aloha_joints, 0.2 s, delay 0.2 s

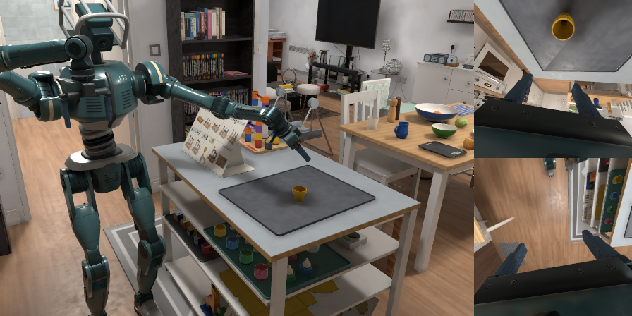R joints 130 39 -106 93 -59 98 -128, 443 -187 431, 0 0 -100, 0 100 0, 110. L joints 64 42 -46 54 22 -82 66, 630 549 209, 28 58 -76, -90 44 1, 78. Torso joints 473. Base. Camera 1617 -551 779, -73 57 -38, 61 79 1
[1.118, 0.726, -0.800, 0.943, 0.385, -1.433, 1.150, 0.71, 2.265, 0.683, -1.850, 1.629, -1.035, 1.717, -2.231, 1.00, 0.473, 0.000, 0.000, 0.000]

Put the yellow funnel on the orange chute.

[1.004, 0.664, -0.846, 0.800, 0.359, -1.226, 1.243, 0.71, 2.265, 0.683, -1.850, 1.629, -1.034, 1.718, -2.231, 1.00, 0.473, 0.000, 0.000, 0.000]
